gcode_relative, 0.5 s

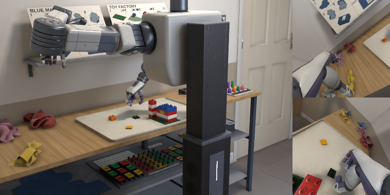R 541 -107 75, -1 0 -100, 5 100 0, 29, tips 16 17 107, 16 77 108, 6 44 74, -10 40 66, -21 39 60. L 380 381 397, 0 0 -100, -100 0 0, 96, tips 15 12 123, 21 -106 124, 4 -106 125, -13 -107 122, -28 -104 102. Base. Camera -1052 956 658, 78 -56 -27, -59 -81 -3

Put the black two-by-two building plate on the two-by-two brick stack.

T1 G91 G1 X1.3 Y1.0 Z-38.6 A0.0 B0.0 C0.0 S26.7
T1 M100 (thumb) 0.8 1.5 -1.1
T1 M100 (index) 1.0 -2.5 -1.1
T1 M100 (middle) 0.4 0.3 0.7
T1 M100 (ring) 0.0 -0.1 1.7
T1 M100 (little) -0.1 0.3 0.0
